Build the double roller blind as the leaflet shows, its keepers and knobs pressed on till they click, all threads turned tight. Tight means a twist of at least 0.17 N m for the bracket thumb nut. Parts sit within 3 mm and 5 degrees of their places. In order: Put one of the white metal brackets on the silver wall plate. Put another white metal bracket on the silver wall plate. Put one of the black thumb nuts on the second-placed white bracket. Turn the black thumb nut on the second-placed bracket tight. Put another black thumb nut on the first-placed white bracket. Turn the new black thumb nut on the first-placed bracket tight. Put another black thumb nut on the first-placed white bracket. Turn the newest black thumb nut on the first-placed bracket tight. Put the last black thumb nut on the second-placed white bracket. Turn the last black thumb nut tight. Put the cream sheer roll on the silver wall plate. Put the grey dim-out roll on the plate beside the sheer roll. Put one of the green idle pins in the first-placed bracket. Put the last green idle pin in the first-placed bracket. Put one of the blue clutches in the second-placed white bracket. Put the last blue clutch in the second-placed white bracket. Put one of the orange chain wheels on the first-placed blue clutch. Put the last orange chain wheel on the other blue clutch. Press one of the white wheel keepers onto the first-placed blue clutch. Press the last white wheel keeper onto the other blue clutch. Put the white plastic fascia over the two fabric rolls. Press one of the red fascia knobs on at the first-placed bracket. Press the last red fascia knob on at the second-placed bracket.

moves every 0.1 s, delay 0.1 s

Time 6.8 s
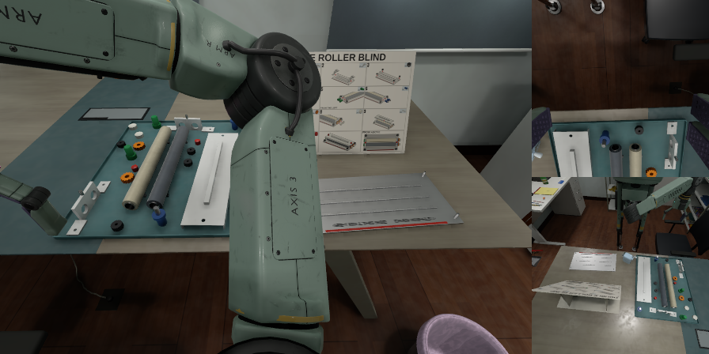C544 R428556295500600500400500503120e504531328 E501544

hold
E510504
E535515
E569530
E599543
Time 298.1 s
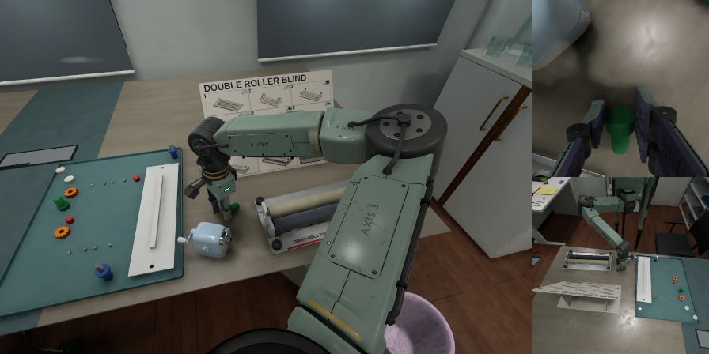C545 R473637363500600500436500577027e551551323 E502545

R507461492501505498500e508485489
R513457484501510497500e515490485
R522465474502515495500e522497482
R529480466503519493500e524504482
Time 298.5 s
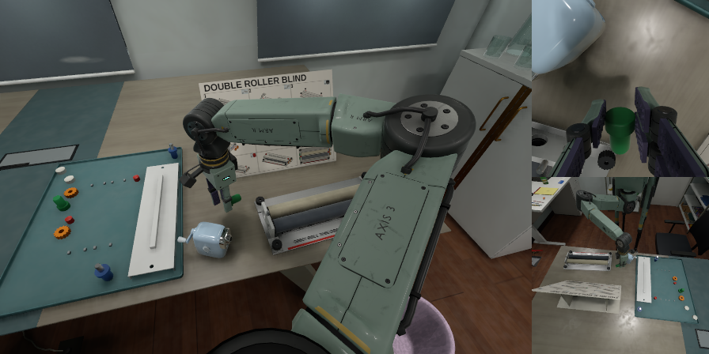C545 R477621358503600502444500583027e557546317 E502545

R528507467503519493500e523513486
R523528473502516494500e515514492
R516533481501511496500
R509523489501507498500
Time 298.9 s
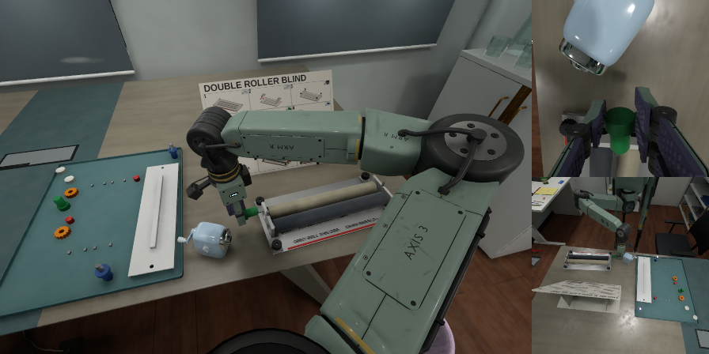C545 R488625345513599504466500594027e564551312 E502545

R504512495
hold
hold
hold
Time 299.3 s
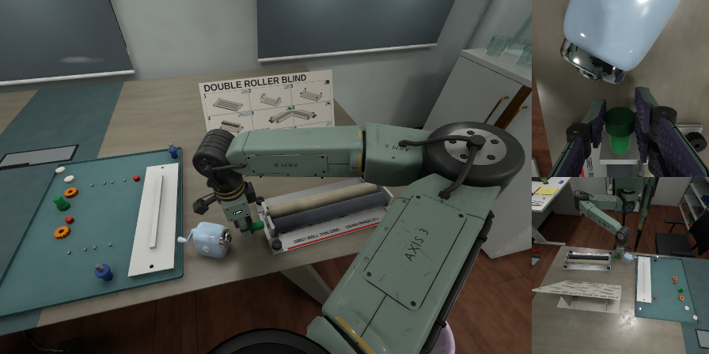C545 R489630344514599504470500595027e565552312 E502545

R500509500500500499500
R501516500500501498500
R505515501
R508508502501501499500
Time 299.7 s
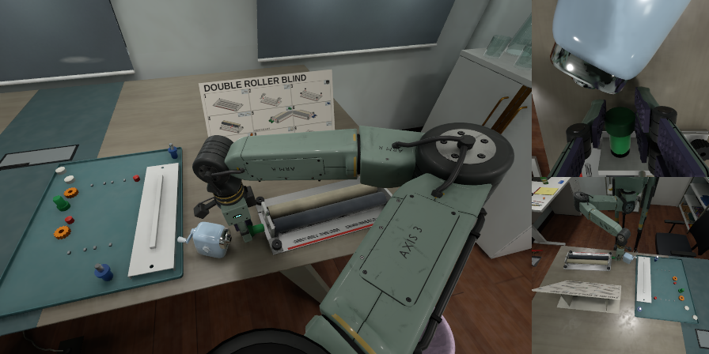C545 R490635344516599504471501596027e564553313 E502545

R506503502
R502501501
hold
hold
hold
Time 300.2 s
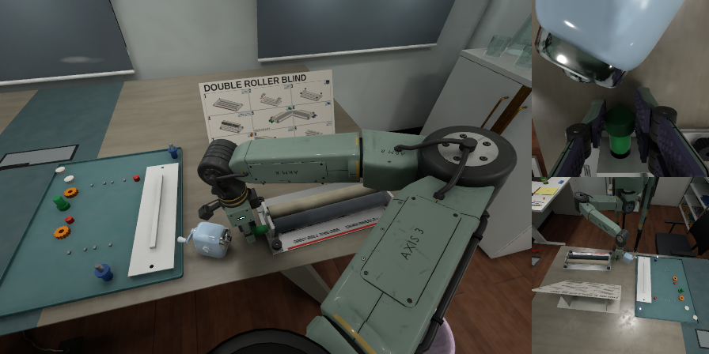C545 R492636344516599505471500596027e565554313 E502545

R502500501
R504500501
R505500502
R505500502
R505500502
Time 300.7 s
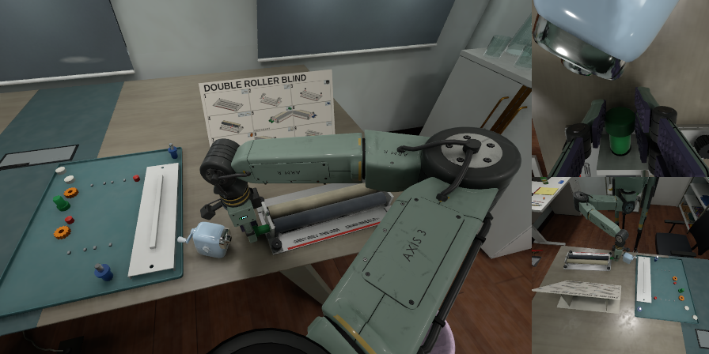C545 R493636345516599505471500596027e566554312 E502545

R505500501
R506499502
R506500502
R505500502
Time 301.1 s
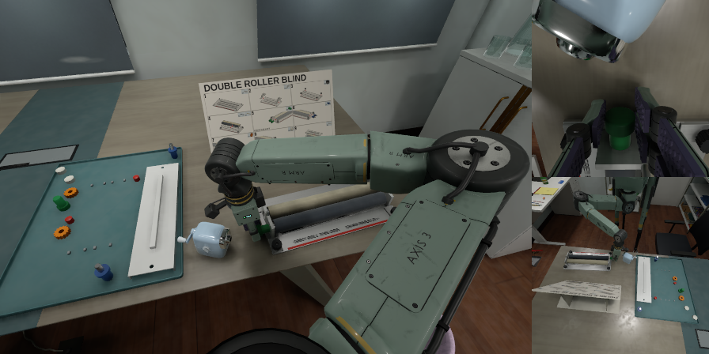C545 R495636346516599505471500596027e567554310 E502545

R505500501
R505500501
R504500501
R503500501
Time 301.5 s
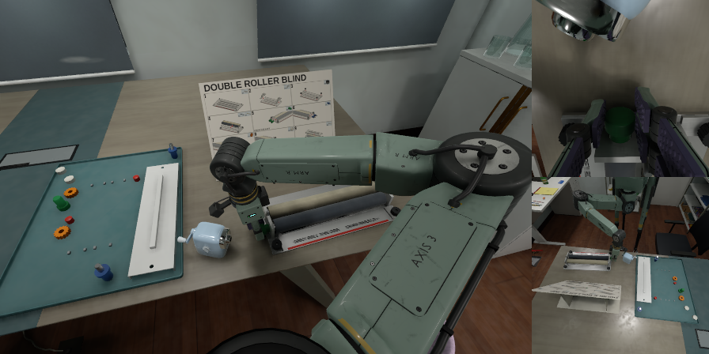C545 R498636346516599505471500596027e569554309 E502545

hold
hold
hold
R500500500500499500510
R500500500500499500506
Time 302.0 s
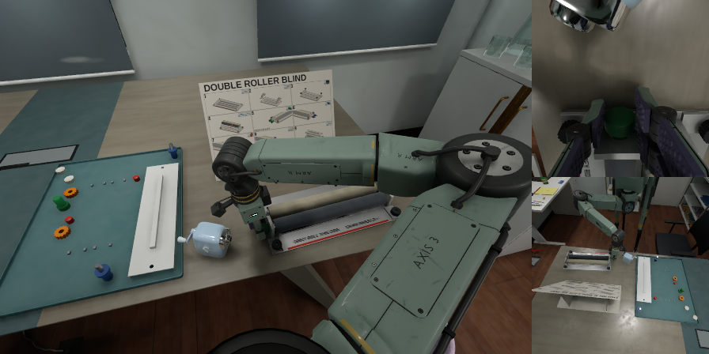C545 R498636346516599505471500596027e569554308 E502545

hold
hold
hold
hold
R494500498497500509500
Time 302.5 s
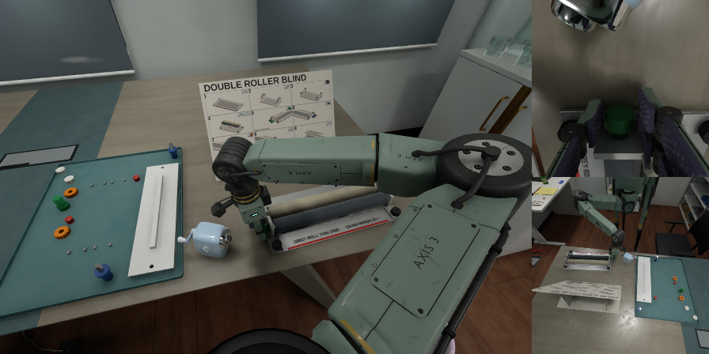C545 R498636346516599505471500596034e569554308 E502545

R488499496495500517500
R489499496496500513500
R493499497
R496500496
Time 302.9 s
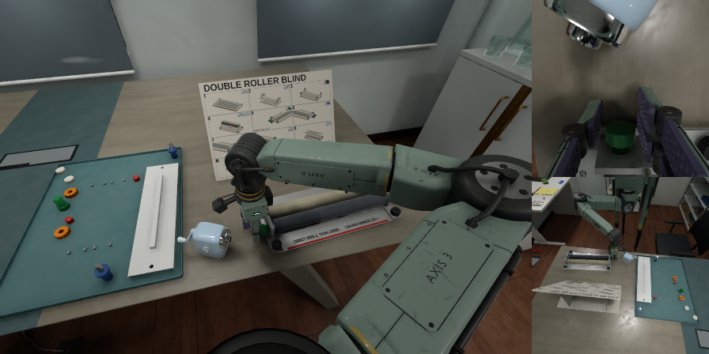C545 R494635345500600500470500596034e574559305 E502545

R500500494
R503500493
R504500493
R505500497
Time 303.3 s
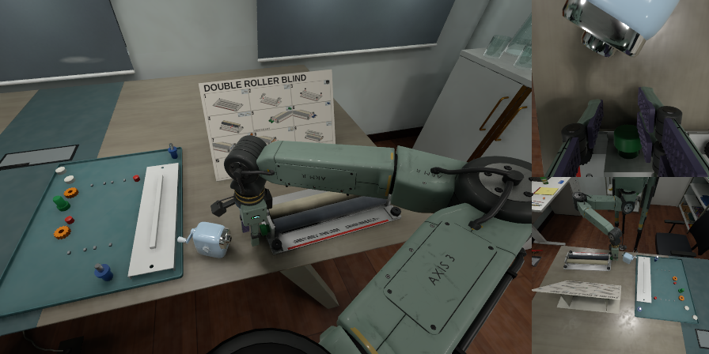C545 R495635342500600500470500596034e575559303 E502545

R506500500
R506500502
R506500502
hold
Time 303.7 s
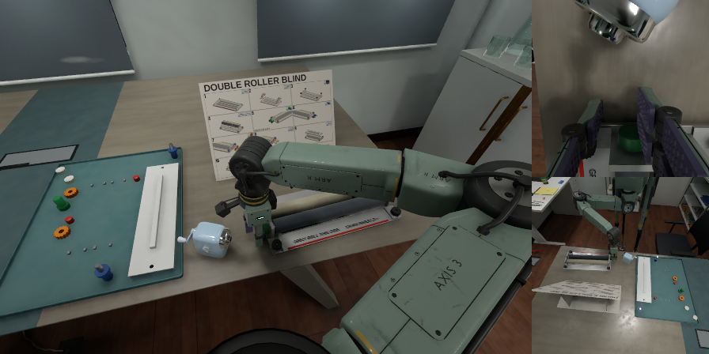C545 R497635343500600500470500595034e576559301 E502545

hold
R497486499
R492471499500500500504
R486460503502498500500
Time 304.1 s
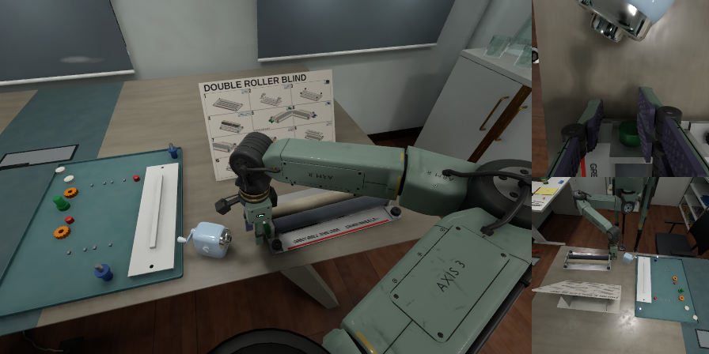C545 R496629342500600500470500595034e575556301 E502545

R482455509503495500500
R477451515504492500500
R474451519504491500500
R472449521505490500500
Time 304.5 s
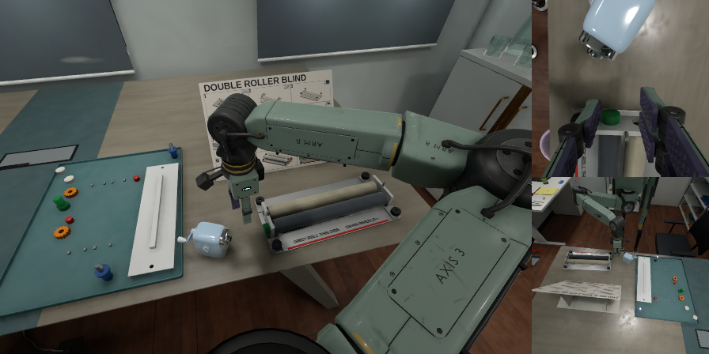C545 R487609348499600506461495592038e569547306 E502545

R471451522506490500500
R469454522506490500500e475496523
R466456522507489500500e472501526
R461461523507487500500
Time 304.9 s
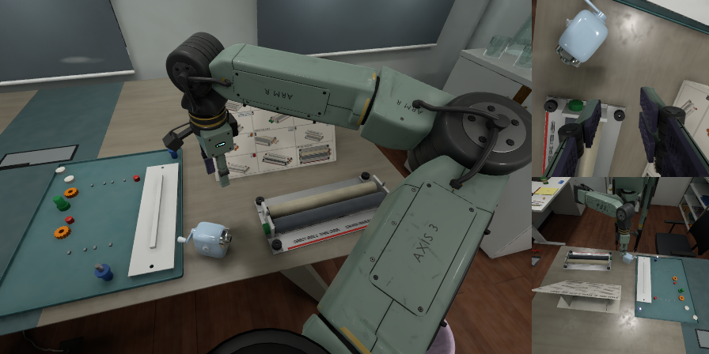C545 R474589357498599514447487584038e558542314 E502545

R456464524509486499500
R453470524509486499500
R450474523510485498500e457495522
R447479521511485498500e454503524
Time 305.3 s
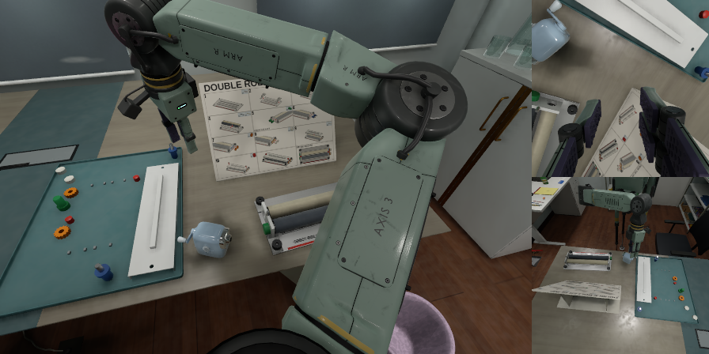C545 R454575367496597525431479569038e540537324 E502545

R444484519511484497500e452499519
R441489516512484496500e451494513
R441493513512484496500e451502513
R440500510512484496500e451510514
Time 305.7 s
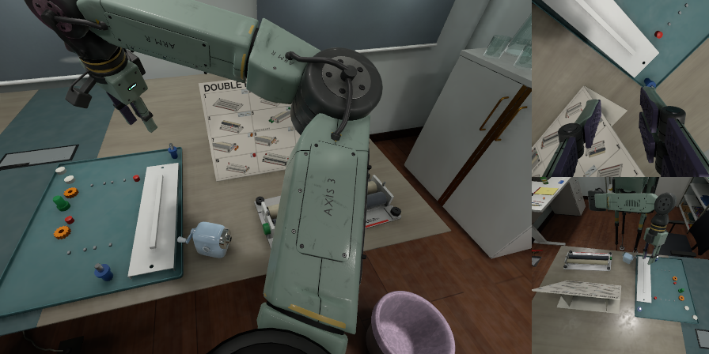C545 R430569374493592539416474547038e519537331 E502545

R440507507512484495500e451508510
R440513503512485494500e453504504
R442517499512486494500e455504501
R444522496512486494500e457507500
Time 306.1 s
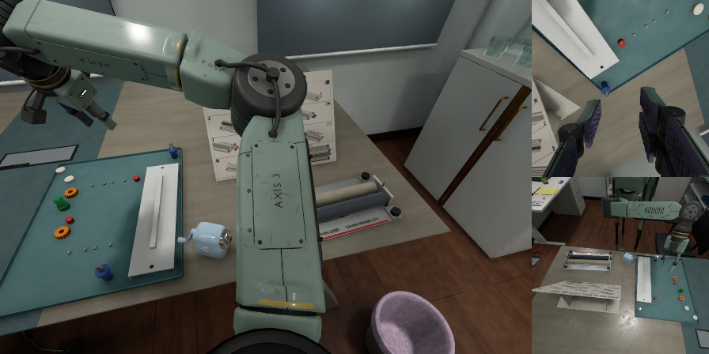C545 R405574375491586551406476524038e498540333 E502545

R445527493512486494500
R448534490511487494500
R452537489510488494500
R457541488509490494500
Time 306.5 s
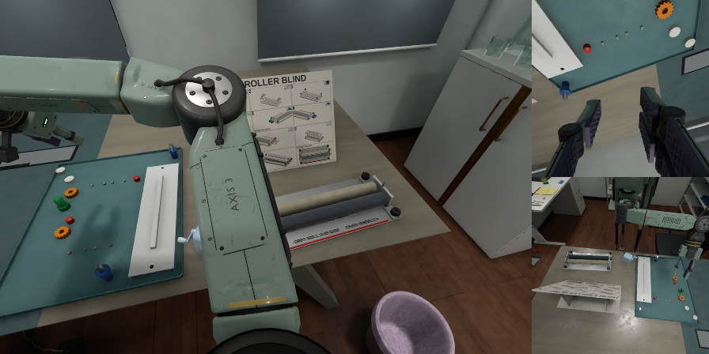C545 R383587372489578562401484503038e480544332 E502545

R462545487508491494500
R464551485508491494500
R468551485508492495500
R469551485507492495500
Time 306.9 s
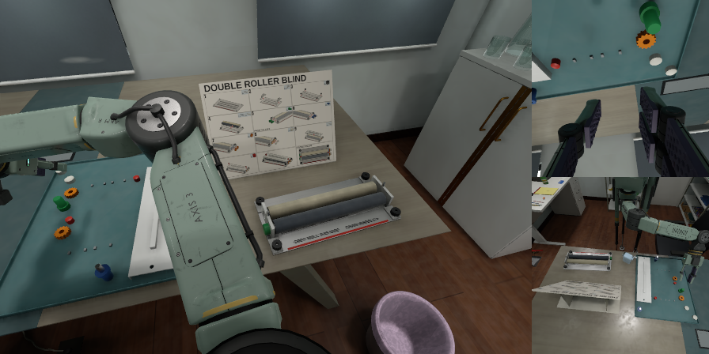C545 R367606366488572569401493489038e465553329 E502545

R472547487506493495500
R479537489505495497500
R486527492504496498500
R493514496
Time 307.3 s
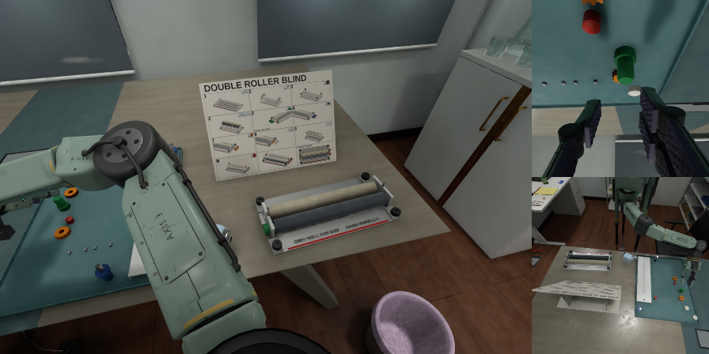C545 R358622361486567573402499482038e454561325 E502545

hold
hold
hold
R498506508
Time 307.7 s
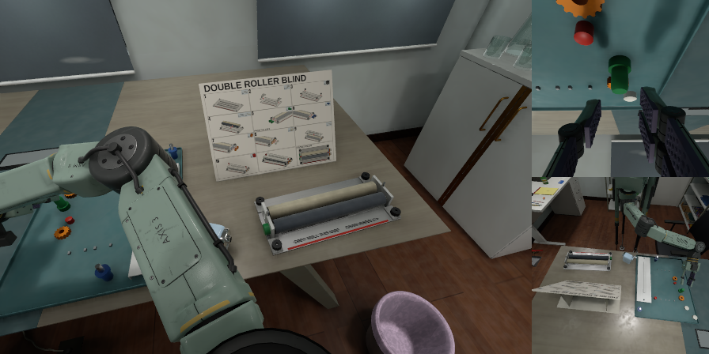C545 R357623361486567573402500481038e454562325 E502545

R497512515
R498516514
R499515508
R499514503
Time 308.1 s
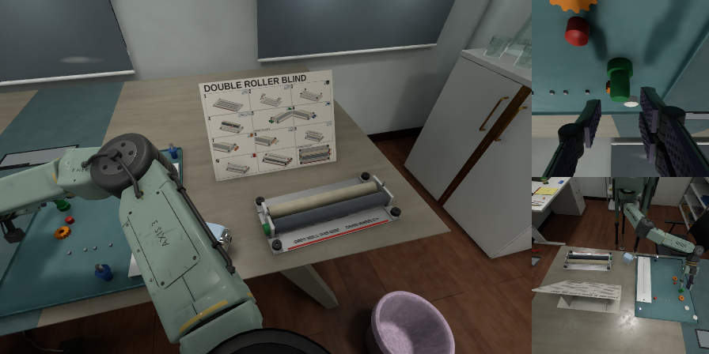C545 R356629366486567573402500481038e453566325 E502545

R499514500
R500514500
R501512500
R501507500
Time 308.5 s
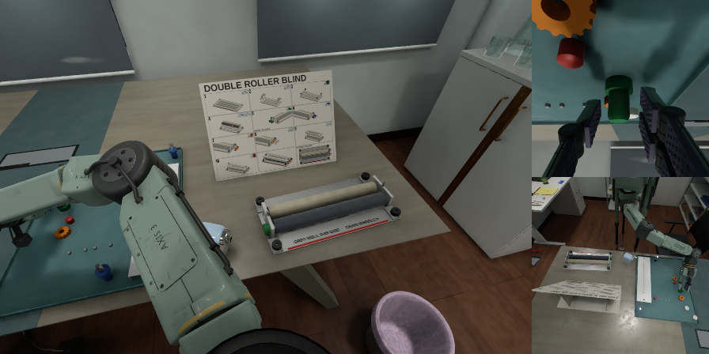C545 R356634366486567573402500481038e452569325 E502545

R500503500
hold
R500500500500500500462
hold
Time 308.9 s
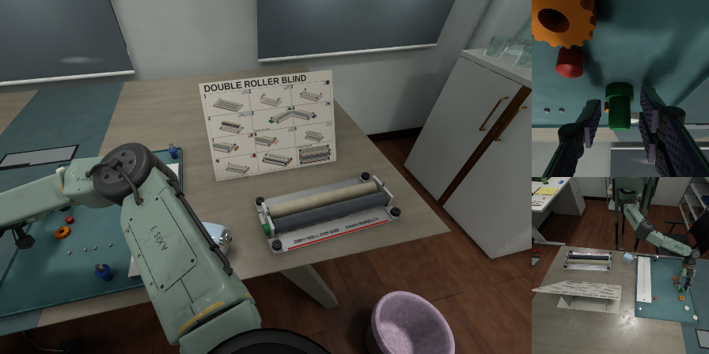C545 R356635366486567573402500481038e452569324 E502545

hold
hold
hold
hold
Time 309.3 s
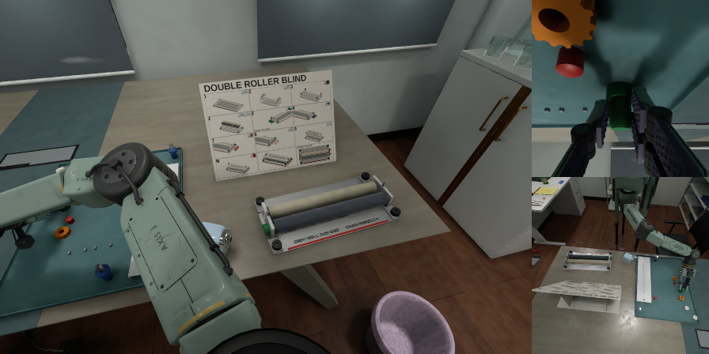C545 R356635366486567573402500481021e452569325 E502545

hold
hold
hold
hold
R500488500e502496501
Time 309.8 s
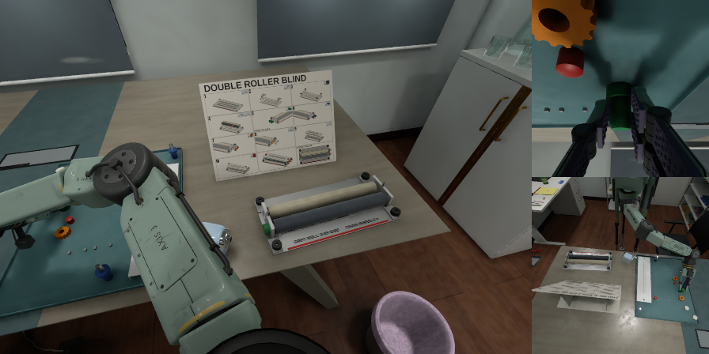C545 R356635366486567573402500481020e452569325 E502545

R502476500499500500500e506490503
R510469501497502503500
R521471502494504508500
R536474503490506514500
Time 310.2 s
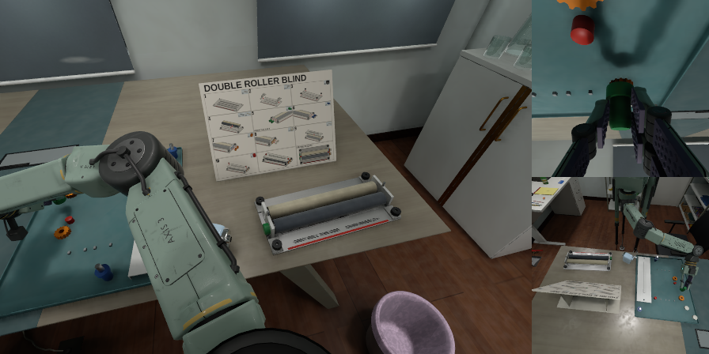C545 R361624366484569570402494484020e459563328 E502545

R548478504487507517500
R554482505485508518500
R556486505483510519500
R557490504482511519500e579510513
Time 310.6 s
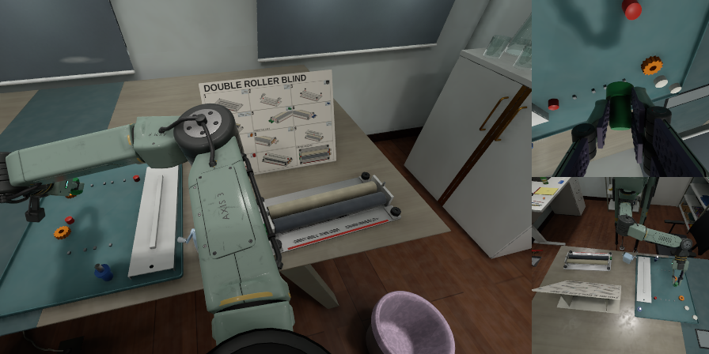C545 R382615368472576558406466499020e489559338 E502545

R557493504481511518500e577516506
R558496504480511517500e576521500
R557497504479511516500
R558499504478511515500
